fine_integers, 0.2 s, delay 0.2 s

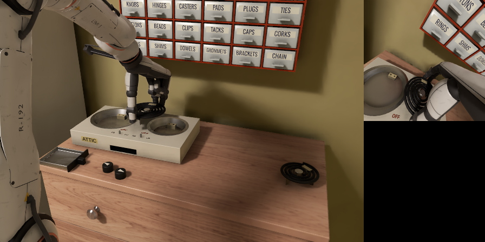R 607 341 112, 2 -1 -100, 97 23 2, 122, tips 21 -4 177, 34 140 178, 9 139 178, -14 60 80, -31 59 72. Base. Camera 7 -363 505, 66 61 -43, 68 -74 0
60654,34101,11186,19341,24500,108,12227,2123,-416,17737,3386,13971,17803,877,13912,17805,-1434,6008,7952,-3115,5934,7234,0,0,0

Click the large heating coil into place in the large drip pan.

56887,42414,10677,19308,24677,135,10769,2205,1243,17959,3285,12842,17984,892,13225,17826,-1465,6049,7905,-3060,5925,7236,1,-4,1
